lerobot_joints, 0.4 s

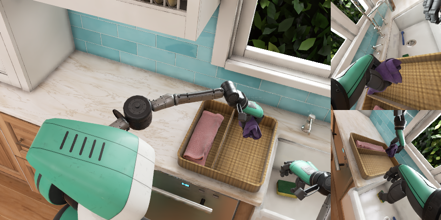R joints 63 53 -26 81 96 -87 -43, 563 -299 1064, 9 15 -99, 48 86 17, 44, tips 15 17 124, 21 77 125, 4 76 126, -12 77 121, -27 79 109. L joints 109 -1 -100 38 107 -54 -3, 684 -70 1062, 3 -3 -100, -77 64 -4, 9, tips 14 -26 125, 21 -50 126, 4 -50 125, -13 -49 122, -27 -49 109. Torso joints 253. Base. Camera -180 -380 2030, 52 46 -72, 68 -74 2
{"right_j1.pos": 63.3, "right_j2.pos": 52.5, "right_j3.pos": -26.5, "right_j4.pos": 80.5, "right_j5.pos": 95.8, "right_j6.pos": -86.6, "right_j7.pos": -43.2, "right_grip.pos": 46, "right_thumb_x.pos": 15.0, "right_thumb_y.pos": 17.3, "right_thumb_z.pos": 124.3, "right_index_x.pos": 20.7, "right_index_y.pos": 76.7, "right_index_z.pos": 125.2, "right_middle_x.pos": 4.2, "right_middle_y.pos": 76.4, "right_middle_z.pos": 125.7, "right_ring_x.pos": -12.4, "right_ring_y.pos": 76.8, "right_ring_z.pos": 121.3, "right_little_x.pos": -27.4, "right_little_y.pos": 78.5, "right_little_z.pos": 109.3, "left_j1.pos": 108.5, "left_j2.pos": -0.5, "left_j3.pos": -100.4, "left_j4.pos": 37.5, "left_j5.pos": 107.4, "left_j6.pos": -53.9, "left_j7.pos": -2.8, "left_grip.pos": 10, "left_thumb_x.pos": 14.0, "left_thumb_y.pos": -25.9, "left_thumb_z.pos": 124.9, "left_index_x.pos": 21.1, "left_index_y.pos": -50.1, "left_index_z.pos": 125.6, "left_middle_x.pos": 3.7, "left_middle_y.pos": -50.2, "left_middle_z.pos": 125.4, "left_ring_x.pos": -13.2, "left_ring_y.pos": -48.8, "left_ring_z.pos": 122.3, "left_little_x.pos": -27.3, "left_little_y.pos": -48.8, "left_little_z.pos": 109.4, "t1.pos": 252.7, "forward.pos": 0.0, "left.pos": 0.0, "turn_left.pos": 0.0}

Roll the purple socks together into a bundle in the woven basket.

{"right_j1.pos": 63.3, "right_j2.pos": 52.5, "right_j3.pos": -26.5, "right_j4.pos": 80.5, "right_j5.pos": 95.8, "right_j6.pos": -86.6, "right_j7.pos": -43.2, "right_grip.pos": 46, "right_thumb_x.pos": 14.9, "right_thumb_y.pos": 16.9, "right_thumb_z.pos": 124.2, "right_index_x.pos": 21.0, "right_index_y.pos": 77.4, "right_index_z.pos": 125.1, "right_middle_x.pos": 4.5, "right_middle_y.pos": 76.9, "right_middle_z.pos": 125.3, "right_ring_x.pos": -12.4, "right_ring_y.pos": 76.9, "right_ring_z.pos": 121.3, "right_little_x.pos": -27.3, "right_little_y.pos": 78.7, "right_little_z.pos": 109.3, "left_j1.pos": 105.1, "left_j2.pos": 0.4, "left_j3.pos": -101.0, "left_j4.pos": 39.6, "left_j5.pos": 105.0, "left_j6.pos": -50.4, "left_j7.pos": -1.7, "left_grip.pos": 0, "left_thumb_x.pos": 16.3, "left_thumb_y.pos": -49.6, "left_thumb_z.pos": 118.2, "left_index_x.pos": 19.7, "left_index_y.pos": -38.1, "left_index_z.pos": 120.8, "left_middle_x.pos": 4.2, "left_middle_y.pos": -45.2, "left_middle_z.pos": 122.9, "left_ring_x.pos": -12.5, "left_ring_y.pos": -47.2, "left_ring_z.pos": 122.0, "left_little_x.pos": -27.5, "left_little_y.pos": -49.3, "left_little_z.pos": 109.3, "t1.pos": 252.6, "forward.pos": 0.0, "left.pos": 0.0, "turn_left.pos": 0.0}
